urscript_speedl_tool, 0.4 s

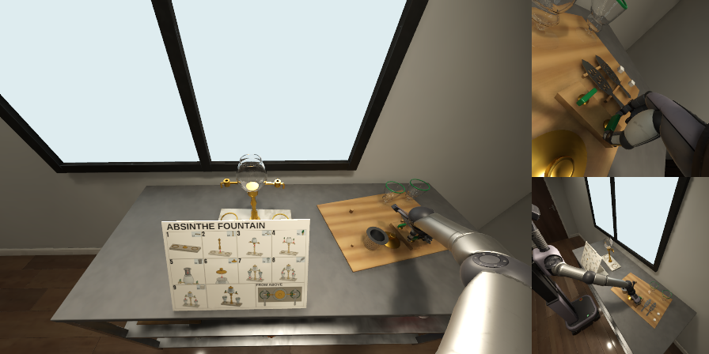R 584 639 369, 0 100 0, 98 0 19, 17, tips 13 19 105, 13 60 106, 5 37 62, -8 34 55. Base. Head 0 41. Camera 688, 0 66 76, 100 0 0

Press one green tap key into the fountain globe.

speedl(in_tool([0.000, 0.000, 0.000, 0.00, 0.00, 0.00]), a=5)
rq_move(254)
set_thumb([0.002, 0.035, -0.014])
set_index([0.005, -0.036, -0.014])
set_middle([0.000, 0.000, -0.007])
set_ring([0.000, 0.000, -0.009])
set_base([0.000, 0.000, 0.000])
set_head([0.00, 0.00])
